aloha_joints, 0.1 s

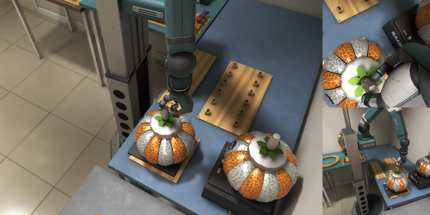R joints 61 40 117 23 -69, 229 -354 251, -60 -9 -80, 79 12 -60, 14, tips 14 26 124, 15 67 125, 7 44 64. Torso joints 935. Base. Camera 419 -863 978, -23 56 -79, 92 38 0
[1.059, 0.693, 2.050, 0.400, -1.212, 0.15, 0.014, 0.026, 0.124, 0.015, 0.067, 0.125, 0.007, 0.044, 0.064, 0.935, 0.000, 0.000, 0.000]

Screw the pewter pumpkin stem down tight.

[1.098, 0.710, 2.010, 0.423, -0.761, 0.00, 0.016, 0.034, 0.122, 0.016, 0.058, 0.122, 0.007, 0.044, 0.063, 0.936, 0.000, 0.000, 0.000]
